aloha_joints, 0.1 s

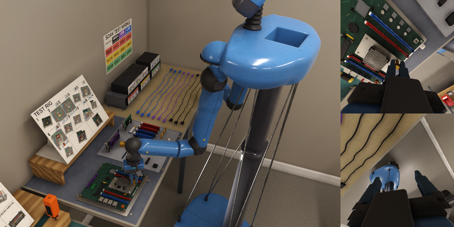R joints 35 0 114 0 -113 -18, 360 -411 95, 0 0 -100, -29 -96 0, 94. L joints 50 0 108 0 -108 -96, 306 482 66, 0 0 -100, -72 -69 0, 13. Torso joints 831. Base. Camera -344 1247 1178, 42 -70 -58, -83 -55 5
[0.873, -0.002, 1.888, 0.007, -1.886, -1.679, 0.14, 0.613, -0.006, 1.985, 0.005, -1.979, -0.314, 1.00, 0.831, 0.000, 0.000, 0.000]

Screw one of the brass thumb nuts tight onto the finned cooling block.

[0.873, -0.002, 1.887, 0.005, -1.889, -2.176, 0.00, 0.613, -0.007, 1.987, 0.005, -1.980, -0.314, 1.00, 0.831, 0.000, 0.000, 0.000]
